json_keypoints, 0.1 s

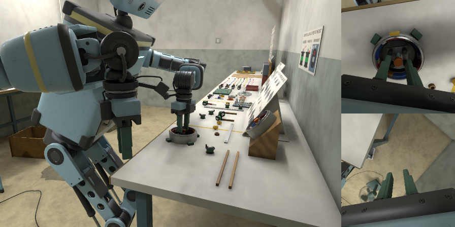R 267 -464 169, 1 0 -100, 54 -84 0, 24. L 345 25 49, 0 -1 -100, 54 84 -1, 33. Base. Camera 433 -896 385, -15 95 -28, 99 15 0
{"right": {"points": [265.8, -464.0, 289.2, 255.0, -445.1, 169.1, 278.7, -482.1, 169.2]}, "left": {"points": [345.3, 27.0, 169.3, 359.2, 47.8, 49.0, 330.6, 2.9, 49.7]}, "base": [0.0, 0.0, 0.000]}

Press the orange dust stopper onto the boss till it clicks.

{"right": {"points": [265.8, -464.0, 289.1, 254.9, -445.1, 169.1, 278.6, -482.1, 169.1]}, "left": {"points": [345.6, 27.4, 178.0, 359.5, 48.2, 57.7, 330.9, 3.3, 58.4]}, "base": [0.2, 0.0, 0.000]}
